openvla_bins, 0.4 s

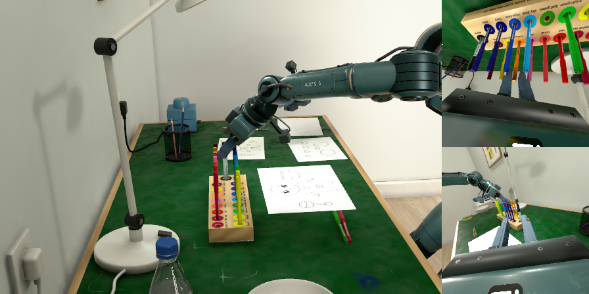R 156 -127 1612, -57 29 -77, -82 -15 55, 26. L 4 15 1323, -55 67 50, -41 30 -86, 14. Base. Camera 594, -4 -94 -33

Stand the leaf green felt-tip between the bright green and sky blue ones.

128 128 128 128 128 128 61 156 95 111 111 142 121 33 128 128 128
